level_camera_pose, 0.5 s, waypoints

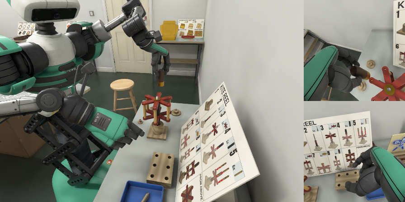R -64 321 370, 38 76 53, 80 1 -60, 24, tips 15 20 124, 15 74 126, 6 43 74, -10 40 66, -22 39 60. L 28 264 666, 1 100 0, -77 1 -63, 19, tips 15 -30 124, 24 -66 125, 6 -62 125, -10 -43 56, -22 -42 51. Base. Camera 549, -2 52 86, 100 3 0
R484580343538576553580501440024t500500500i500500500m500500500r500500500l500500500 L507566417501600500423501437019t500500500i500500500m500500500r500500500l500500500 B500500500

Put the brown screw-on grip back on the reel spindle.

Rr500500499 L504566404502600501449502414004t501488496i499508498m500505498
